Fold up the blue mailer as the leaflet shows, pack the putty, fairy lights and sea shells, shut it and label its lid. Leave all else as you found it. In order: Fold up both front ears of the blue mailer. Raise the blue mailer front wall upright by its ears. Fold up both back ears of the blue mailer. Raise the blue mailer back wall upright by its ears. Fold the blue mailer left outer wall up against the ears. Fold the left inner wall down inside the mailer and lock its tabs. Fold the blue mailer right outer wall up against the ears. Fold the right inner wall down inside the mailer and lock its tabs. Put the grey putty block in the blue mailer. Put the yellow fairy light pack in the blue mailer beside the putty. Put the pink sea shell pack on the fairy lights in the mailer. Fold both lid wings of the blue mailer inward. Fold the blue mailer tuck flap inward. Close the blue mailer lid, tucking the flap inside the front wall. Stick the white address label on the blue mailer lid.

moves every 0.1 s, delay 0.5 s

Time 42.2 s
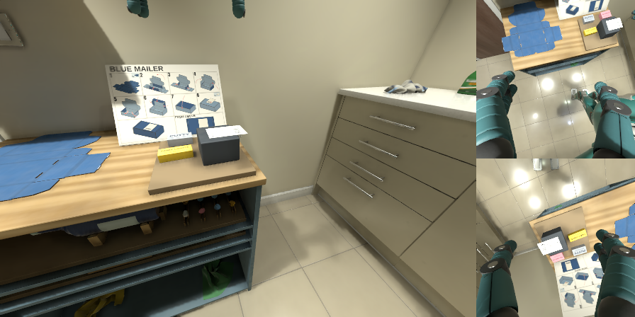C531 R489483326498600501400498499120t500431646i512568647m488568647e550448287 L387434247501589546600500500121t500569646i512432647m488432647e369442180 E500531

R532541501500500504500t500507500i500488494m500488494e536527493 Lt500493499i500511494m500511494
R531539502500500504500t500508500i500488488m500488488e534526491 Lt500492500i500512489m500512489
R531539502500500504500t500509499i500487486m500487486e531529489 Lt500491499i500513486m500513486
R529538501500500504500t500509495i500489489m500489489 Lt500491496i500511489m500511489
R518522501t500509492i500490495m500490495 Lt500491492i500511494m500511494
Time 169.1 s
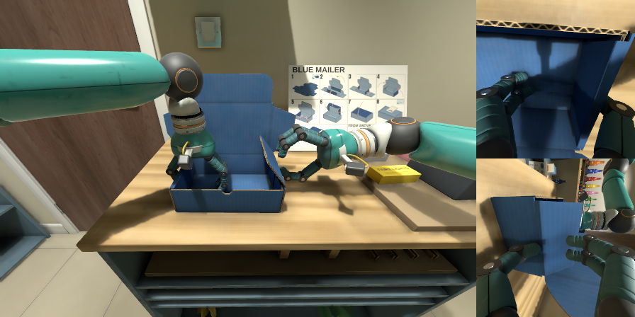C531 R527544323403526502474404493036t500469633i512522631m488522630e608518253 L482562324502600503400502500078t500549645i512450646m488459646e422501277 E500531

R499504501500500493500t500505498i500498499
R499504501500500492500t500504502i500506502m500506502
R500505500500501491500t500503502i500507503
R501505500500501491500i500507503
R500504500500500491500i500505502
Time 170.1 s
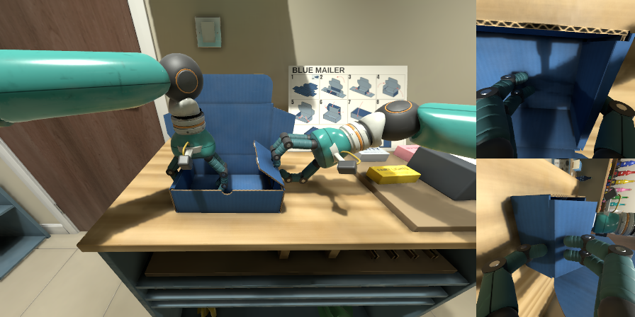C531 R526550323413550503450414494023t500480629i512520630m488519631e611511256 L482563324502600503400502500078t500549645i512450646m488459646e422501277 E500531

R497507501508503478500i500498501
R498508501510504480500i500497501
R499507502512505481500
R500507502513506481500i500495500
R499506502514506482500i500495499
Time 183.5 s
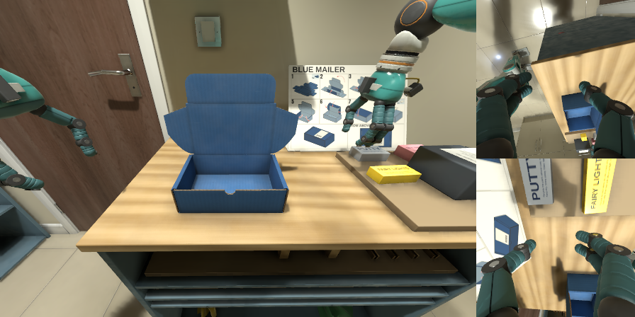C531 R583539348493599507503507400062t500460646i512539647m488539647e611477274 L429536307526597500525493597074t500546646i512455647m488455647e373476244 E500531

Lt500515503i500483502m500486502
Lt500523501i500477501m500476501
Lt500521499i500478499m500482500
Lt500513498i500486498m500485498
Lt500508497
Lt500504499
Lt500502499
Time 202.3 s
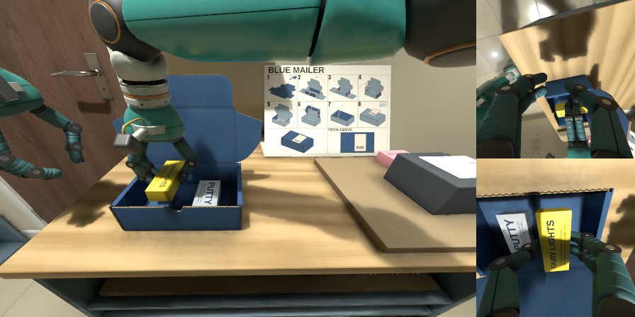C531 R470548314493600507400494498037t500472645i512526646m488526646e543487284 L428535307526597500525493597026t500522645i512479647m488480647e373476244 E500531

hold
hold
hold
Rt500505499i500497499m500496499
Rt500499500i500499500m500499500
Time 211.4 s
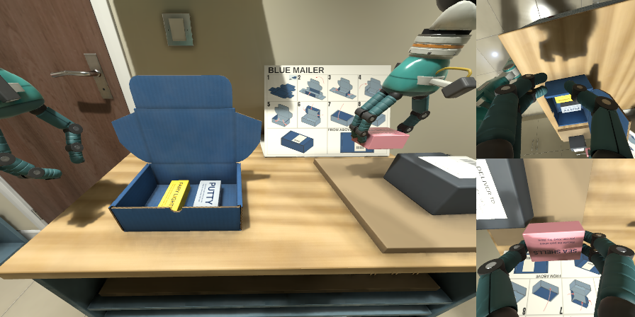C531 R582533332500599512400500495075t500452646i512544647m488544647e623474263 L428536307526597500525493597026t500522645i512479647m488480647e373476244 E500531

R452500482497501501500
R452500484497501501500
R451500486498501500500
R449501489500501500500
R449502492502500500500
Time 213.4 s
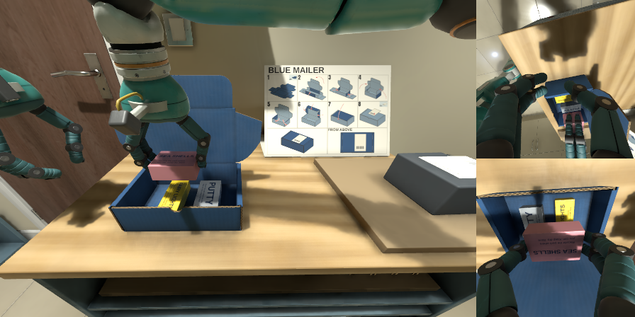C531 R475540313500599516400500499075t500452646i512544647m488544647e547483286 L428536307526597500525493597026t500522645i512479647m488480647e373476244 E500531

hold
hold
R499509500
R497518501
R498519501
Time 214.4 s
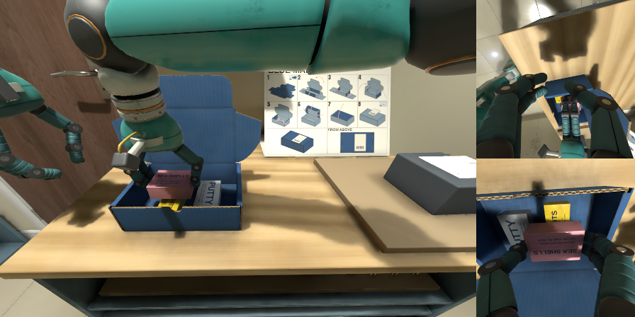C531 R471551314499599517400499499075t500452646i512544647m488544647e543488283 L428536307526597500525493597026t500522645i512479647m488480647e373476244 E500531

Rt500505500i500496500m500497500
Rt500500501i500500501m500500501
Rt500498500i500502500m500502500
Rt500497500i500503500m500503500
Rt500496500i500504500m500504500
Rt500496500i500506500m500505500
Rt500498500
hold
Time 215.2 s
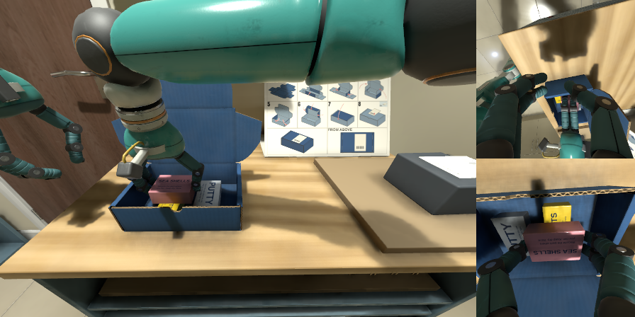C531 R471553314499598517400499499077t500451646i512545647m488546647e543490283 L428536307526597500525493597026t500522645i512479647m488480647e373476244 E500531

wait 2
R500489500
R501468500e503480507
R509457500499501501500
R523461499497502503500
R537473498495504505500
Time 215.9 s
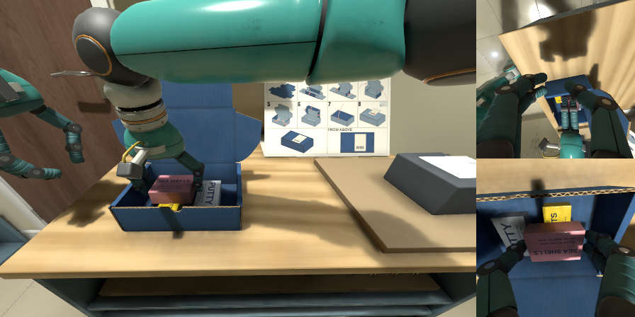C531 R471553314499599517400499499087t500447646i512552647m488551647e543490283 L428536307526597500525493597026t500522645i512479647m488480647e373476244 E500531

R546484498494506507500
R550492498494507508500
R551494498494507507500
R551493497493506507500
R551493497493506508500
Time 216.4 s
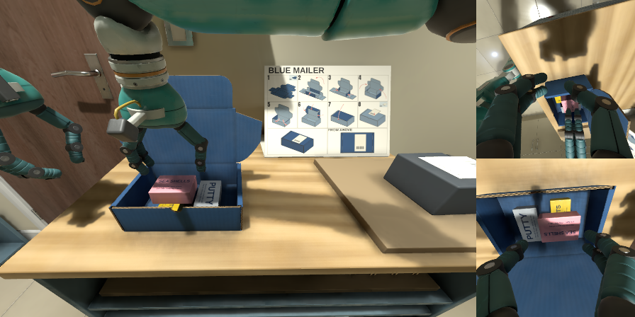C531 R476538314497599516400497500087t500447646i512552647m488551647e550482286 L428536307526597500525493597026t500522645i512479647m488480647e373476244 E500531

R551494498494507508500
R551494498494507507500
R539495498495505505500
R518498499497502503500
R503500500
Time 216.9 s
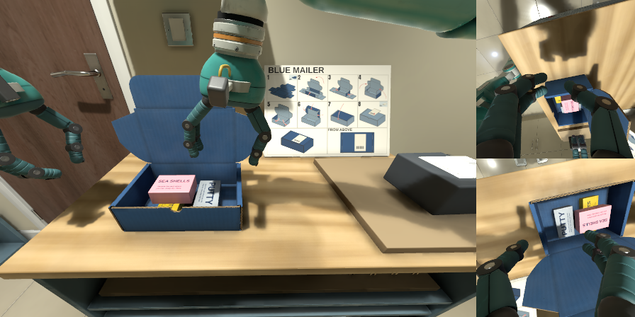C531 R502532312485599506402484513087t500447646i512552647m488551647e581486285 L428536307526597500525493597026t500522645i512479647m488480647e373476244 E500531

hold
hold
B499502500
B496508501
B493516501
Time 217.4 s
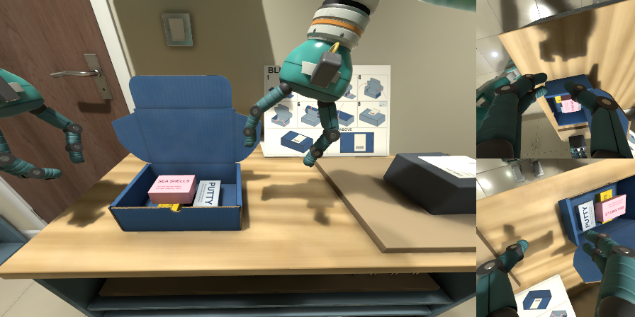C531 R524529310473596500406474524087t500447646i512552647m488551647e603488276 L428536307526597500525493597026t500522645i512479647m488480647e372476244 E500531

B490523501
B487528502
B486530503
B487530502
B488526502
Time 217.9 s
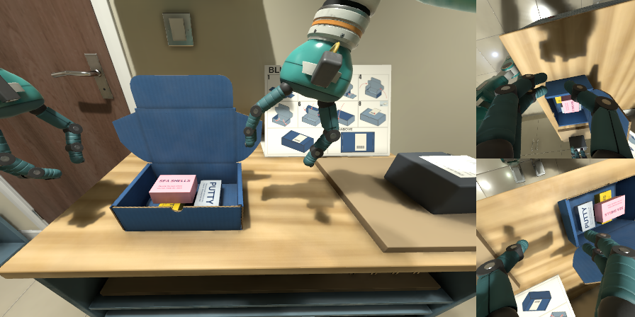C531 R524530310473596499406474524087t500447646i512552647m488551647e602488276 L428535307525597500525493597026t500522645i512479647m488480647e372476244 E500531

B490521501
B494514501
B498506500
hold
R502501501500500500500
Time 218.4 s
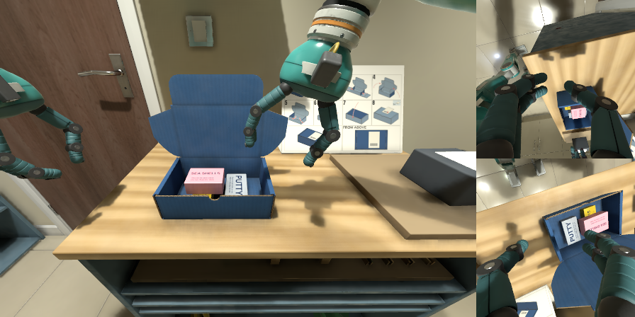C531 R524529310474596499406475524087t500447646i512552647m488551647e603488276 L428536307526597500525493597026t500522645i512479647m488480647e373476244 E500531

R501500500
hold
hold
hold
hold
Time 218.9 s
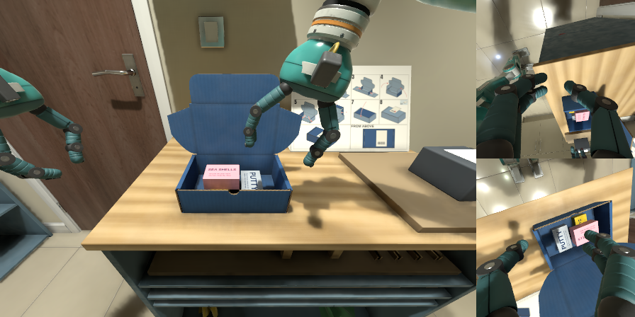C531 R524529310474597499406475524087t500447646i512552647m488551647e603488276 L428536307526597500525493597026t500522645i512479647m488480647e373476244 E500531

R507497507496512505500t500509500i500494500m500494500 L508495507500495495500
R514495513491524509500t500513500i500489500m500489500 L515491515500489491500
R518495516489528511500 L518489518500487490500
R518495516489528511500i500489499m500489499 L518489518500487489500
R518494516489527511500t500503499i500489499m500488499 L518489518500487489500
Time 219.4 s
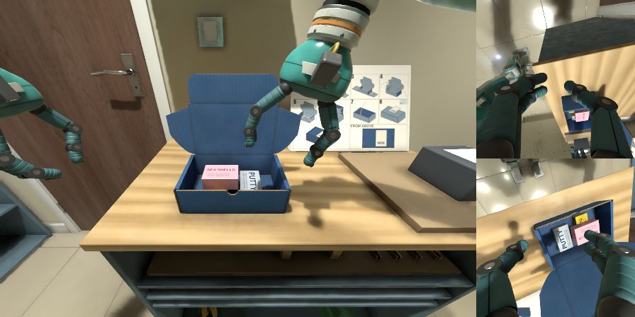C531 R524529310474597500406475524087t500447646i512552647m488551647e603488276 L428536307526597500525493597026t500522645i512479647m488480647e373476244 E500531

R517494515489527511500t500503500i500488500m500488500 L518489518500487489500
R517494515490528510500t500510500i500488500m500488500 L518489517500487489500
R518495515490528510500t500512500i500488500m500488500 L518490517500487489500
R517495515489528511500t500512500i500490500m500495500 L518490517500487489500
R517495515489528511500i500495500m500495500 L518490517500487489500
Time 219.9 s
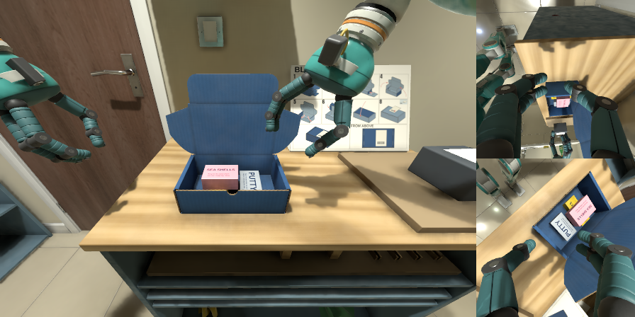C531 R531527318457590499432468566063t500460646i512540647m488539647e609490271 L437531315541591507503491600026t500522645i512479647m488480647e374478247 E500531

R516494515490528511500t500506500i500496500m500497500 L518489518500487489500
R516494514490527511500t500502500i500499500m500498500 L518490517500488489500
R516495514490527511500t500505498i500496499m500496499 L519494516500489491500
R513498515490527510500t500502500i500499500m500499500 L519500515500491493500
R501508515492520507500t500505498i500497499m500497499 L519509513500495495500e509508509
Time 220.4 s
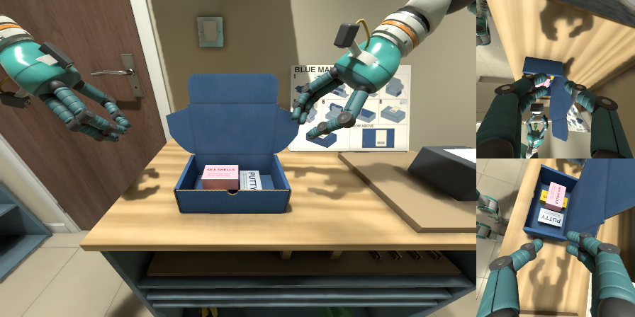C531 R540523326442581509482476595034t500472646i512523647m488524647e617493263 L447525325555581518477494597026t500522645i512479647m488480647e377482250 E500531

R490517515495513505500t500501500i500499500m500499500 L517515510
R490514510t500499500i500501500m500501500 L510512506
Rt500498501
R499499500500500500500
hold
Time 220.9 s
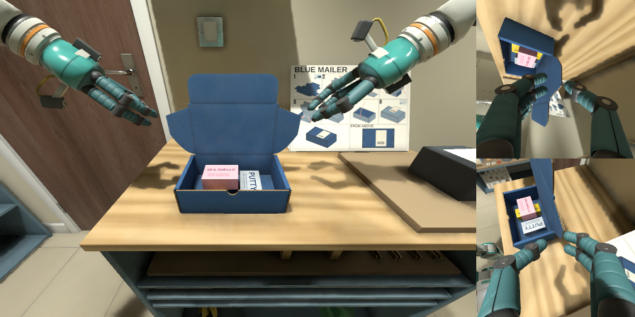C531 R548521334436572526534496594025t500478645i512520646m488520646e622495257 L458522334564571530458500591026t500522645i512479647m488480647e381487253 E500531

R499501500 L501501500
R495507502 L506507503
R490513504 L511513505
R487515505e492505505 L514515506
R488514505 L513513506
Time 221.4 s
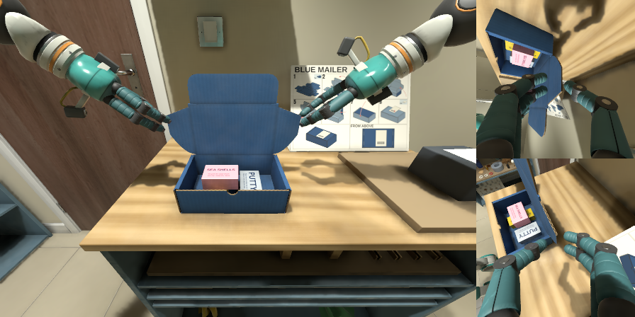C531 R545526338436571529541500591026t500478645i512521646m488521646e619498258 L461525336564571530457500590026t500522645i512479647m488480647e384489256 E500531

R493508503500501500500 L508509503
R498503501
hold
hold
Rt500504500i500497500m500497500 Lt500496500i500505500m500504500
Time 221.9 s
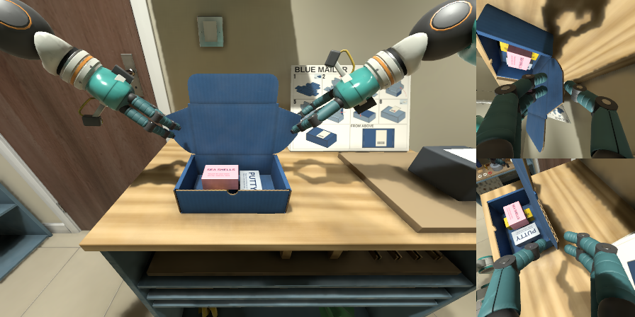C531 R540531340435571529541500591026t500478645i512521646m488521646e616500260 L466530338564571530458500591026t500522645i512479647m488480647e387492258 E500531

Ri500496500m500496500 Li500506500m500505500
Rt500505500 Lt500496500m500505500
Rt500505500i500496500m500496500 Lt500496500i500506500m500505500
Rt500504500i500496500m500496500 Lt500496500i500506500m500505500
Rt500504500m500496500 Lt500496500i500506500m500505500
Rt500504500i500496500m500496500 Lt500496500i500506499m500505500
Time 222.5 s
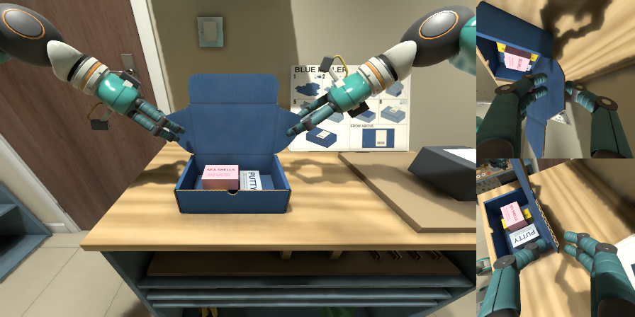C531 R539532340436571530542500591025t500478645i512521646m488521646e615501260 L467532339564571530457500591025t500522645i512480647m488480647e388493259 E500531

Rt500504500i500496500m500496500 Lt500496500i500506499m500505500
Rt500504500m500496500 Lt500496500i500506500m500505500
Rt500505500i500496500m500496500 Lt500496498i500503499m500504498
Rt500499500i500496500m500501500 Lt500489494i500507496m500510495
Rt500499500m500501500 Lt500482490i500512493m500515492
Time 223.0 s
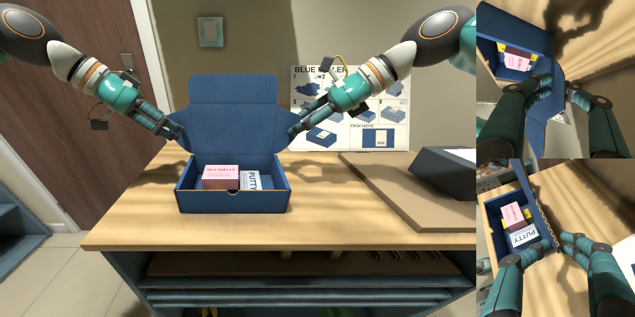C531 R539532340436571530542500591013t500485645i512515646m488515646e615501260 L467532339564571530457500591010t500515645i512488647m488487647e388493259 E500531

Ri500496501 Lt500482491m500516492
Ri500496501 Li500511494m500516492
Rt500504498i500498499m500497499
Rt500512495i500493496m500490497
R500500499500501500500t500519491i500488493m500485494 L500499500500499500500
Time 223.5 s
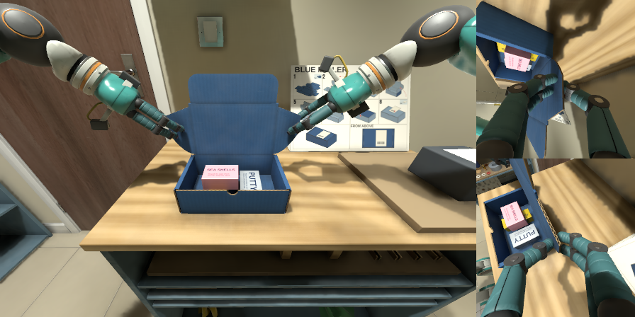C531 R539532340436571530542500591005t500489646i512510646m488512647e615501260 L467532339564571530458500591002t500511645i512496646m488490647e388493259 E500531

R500500496500507500500t500520490i500486493m500484493 L500499497500493500500
R499500492500514500500 L501500494501488500500
R498501490500517500500m500484493 L501500491501486500500
R498501489500518500500 L502500491500486500500
R496501489499518500500 L503500492499486500500
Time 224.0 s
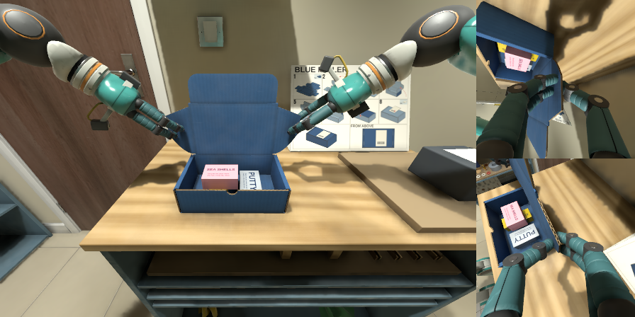C531 R539532340436571530542500591001t500490645i512505646m488512646e615501260 L467532339564571530458500591000t500510644i512497645m488491646e388493259 E500531

R495501489499518500500 L503500492500486500500
R492501489499518500500 L504500492500485500500
R490502488500517500500 L506500491500485500500
R484502487500516501500 L508499491500486499500
R479504487501514502500 L511499491500488499500
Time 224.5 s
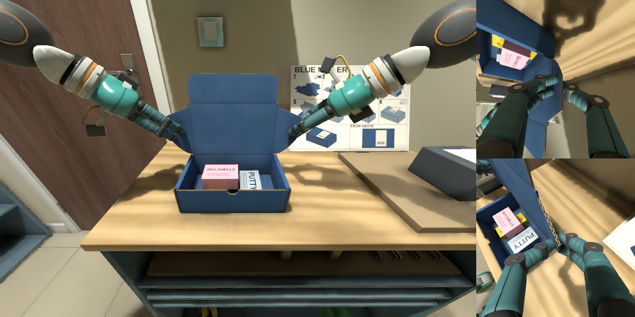C531 R538532337445571544562499578000t500492644i512504645m488511646e619502256 L468532336557571542441500581000t500510644i512497644m488491646e385493256 E500531

R478508486506509504500 L517500490501492499500
R481514484510503506500i500483492m500489495 L522502488502496498500m500512494
R487520483512500508500i500481491m500491496e500528466 L522507485504499496500i500514494m500509496
R493524484514499508500i500482493m500493497e503528458 L518512483507500495500i500517492m500507497
R495524486514498508500m500490495 L512516483508501495500i500521489
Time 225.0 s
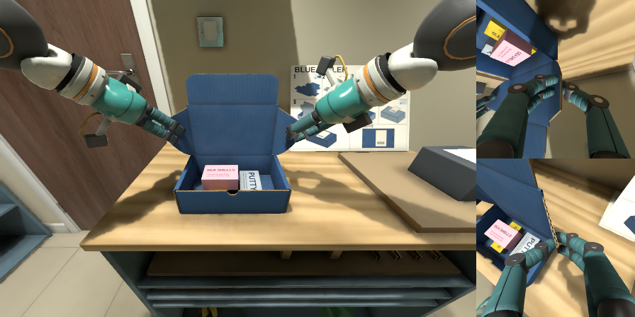C531 R535532331462570560584499554000t500493644i512506646m488509646e615509254 L470533332543571556422499562000t500510644i512497644m488493645e385496254 E500531

R496524489514498508500 L507521483508502494500i500524487m500505498
R499522493514498508500 L504521485509503493500
R502521495513498508500 L502522487509503494500
R502515497508498504500 L502516491505502496500
hold
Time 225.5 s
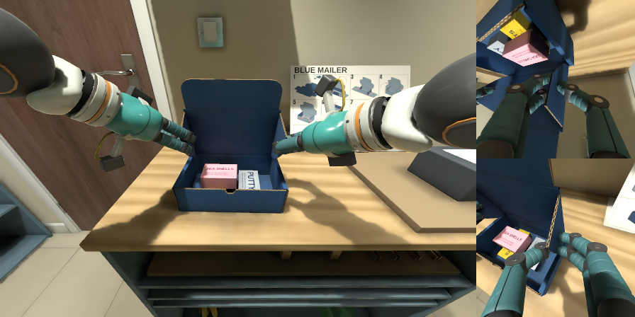C531 R528537324461551577589499545000t500492645i512510646m488506644e612523240 L477536325541565564416499554000t500509643i512490648m488497644e389506251 E500531

R499503501500499500500 Lt500486494i500523486m500507496
hold
hold
hold
Lt500487495i500521489m500507498
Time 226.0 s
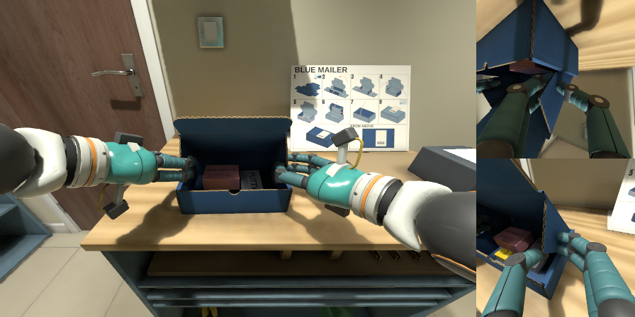C531 R529545319455525586588500547000t500491645i512508646m488507645e608535218 L477544319547549573416499554000t500509643i512492648m488496645e387518235 E500531

Lt500494498i500511495m500503499
Lt500501500i500499500m500500499
Rt500520489i500484494 Lt500502500i500499500m500498500
L502504500t500503500i500498500m500497500
Lt500503500i500497499m500496500
Lt500510501i500487499m500488501
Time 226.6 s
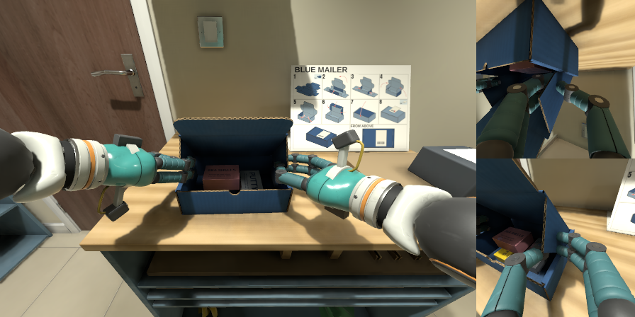C531 R529545319455525586589500546000t500492645i512508646m488507645e608536217 L477544319547549573416500554000t500509643i512492648m488496645e387518235 E500531

Lt500522502i500480499m500480502
Lt500533502i500475499m500473502
Lt500530501i500476499m500474501
Lt500515500m500480500
Lt500503500
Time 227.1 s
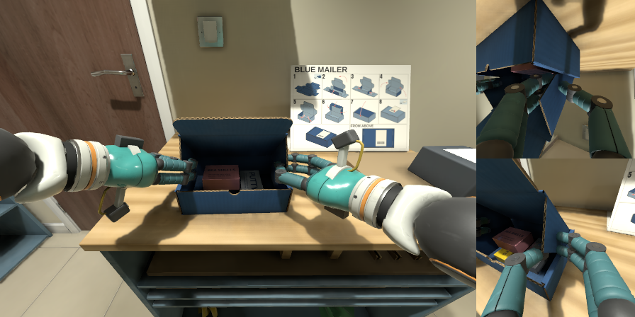C531 R529545319455524586589500546000t500492645i512508646m488507645e607536217 L478544318548550572417500555006t500513643i512488648m488492645e387518235 E500531

hold
Lm500497500
hold
hold
hold
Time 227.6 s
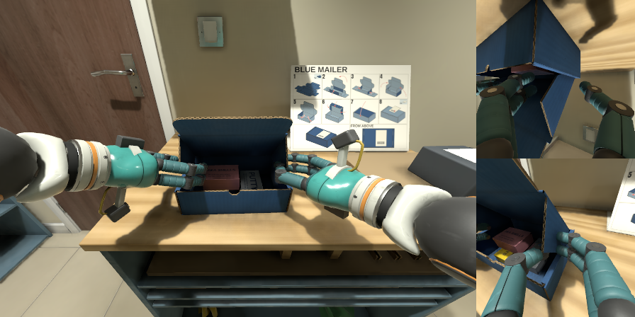C531 R529544319455525586589500547000t500492645i512508646m488507645e607536217 L478545318548550572417500555071t500547645i512458647m488460647e387518235 E500531

L494494490
L486485474
L477479466
L471478467
L472477476499504502500
L479475487498510504500
L489476499497515506500
L499479508495518507500
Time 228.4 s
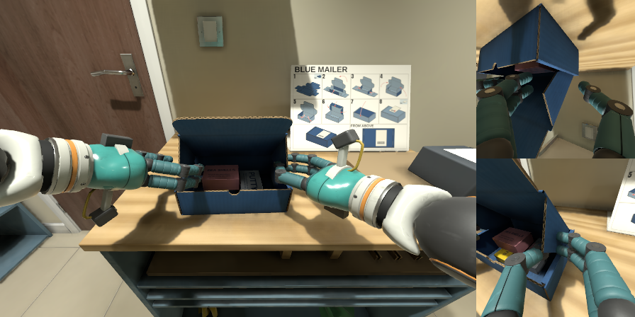C531 R529544319455524586588500547000t500492645i512508646m488507645e607536217 L475541313548550572417500555072t500545645i512456647m488456647e383515231 E500531

L504481514495519508500
L504482516495519508500
L505483515495519508500
L507481516495519508500e511490526
L509479518494522510500e516506532
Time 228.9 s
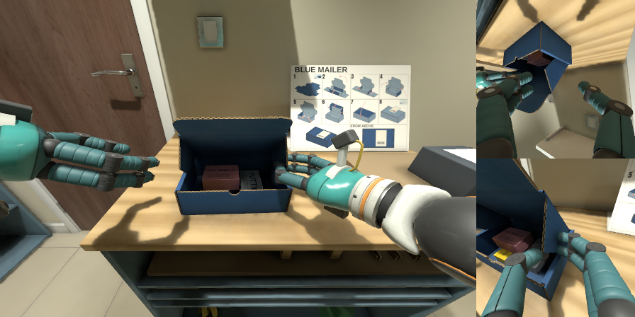C531 R529545320455524586588500547000t500492645i512508646m488507645e608536217 L463529302554555564425497566072t500545645i512456647m488456647e368488226 E500531

L511478518493526511500
L515479518493528511500
L520482516493526511500
L531487514494517514500
L542493514496507518500
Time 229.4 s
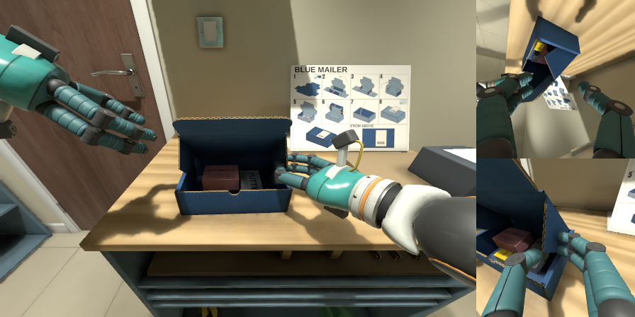C531 R529545319455524586588500547000t500492645i512508646m488507645e607536217 L466519310562568538453494588072t500545645i512456647m488456647e371468242 E500531

L549499512497501519500
L550503510497500518500e563483539
L550504508497500518500e568483532
L551505508498500518500e574485525
L551505508498500517500e579487518
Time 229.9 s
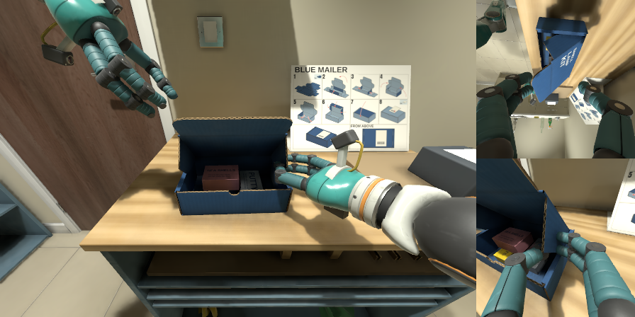C531 R529545319455525586589500547000t500492645i512508646m488507645e608536217 L476510318554584502496501600072t500545645i512456647m488456647e389469267 E500531

L548505508498501516500e579490509
L529503505499500510500e551494503
L510501501
hold
hold
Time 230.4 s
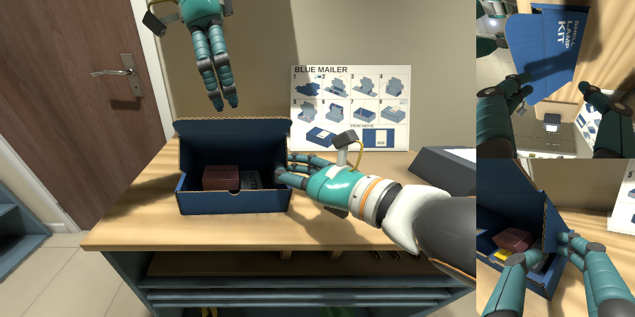C531 R529545319455525586589500547000t500492645i512508646m488507645e607536217 L502511324522597495497505600072t500545645i512456647m488456647e426461287 E500531

L499505493
L499511485
L499514482500499500500
L500515484
L500519488
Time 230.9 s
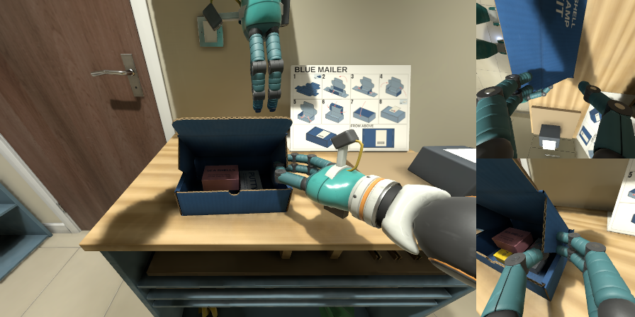C531 R529545320455525586588500547000t500492645i512508646m488507645e608536217 L515512326507600493496507600072t500545645i512456647m488456647e448458289 E500531

L500522491
L500525495502500500500i500498501
L500526500505500500500i500497501
L500524506507501500500
L499522509508501501500
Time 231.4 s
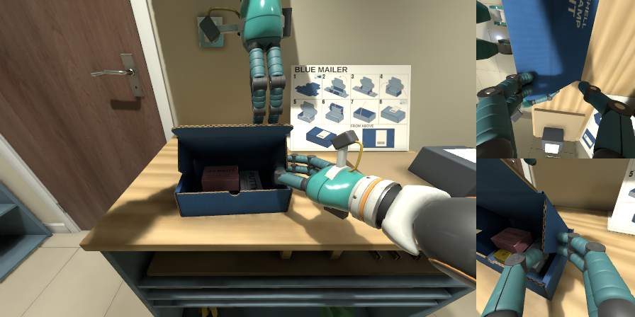C531 R529545319455525586588500547000t500491645i512508646m488506645e608536217 L514517319507600494496507600071t500545645i512458646m488457647e443461290 E500531

Rt500521487i500486494m500490496 L499514507
Le499499500
L500503502i500501501m500501500
Li500502501
hold
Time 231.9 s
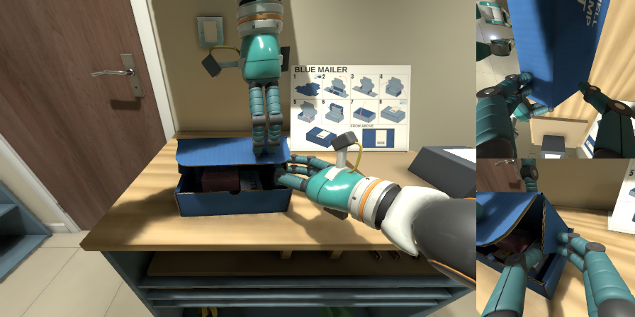C531 R529545319455525586588500547000t500491645i512508646m488506645e607536217 L514528318507600499496502600072t500545645i512455646m488456647e442467290 E500531

Rt500512494i500492497m500495498 L499500498499499499500i500503500
Rt500501500i500499500m500499500 L500495492494498499500i500504500
R501500493t500499500i500501500m500501500 L500493490493498500500m500501500
R503500477t500498500i500503500m500503500 L501496494496499500500i500503500
R510497467t500497499i500504500m500504500e514494471
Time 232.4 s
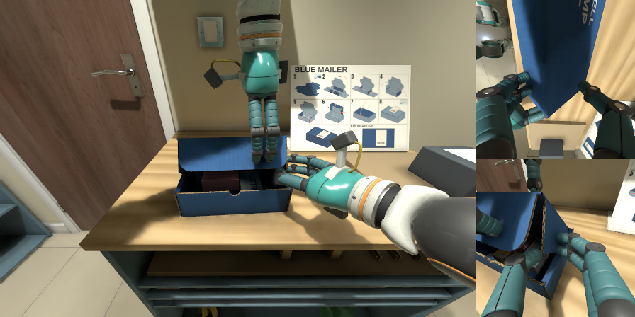C531 R529545320455525586588500547000t500491645i512508646m488506645e607536217 L514531319506600503496498600074t500545645i512453647m488455646e442467290 E500531

R523492470t500494499i500506500m500507500 L500500499
R533487482500499499500m500506501
R538486496501497498500t500496500i500504500m500505501
R534488507503491495500m500503501
R522493512506481489500
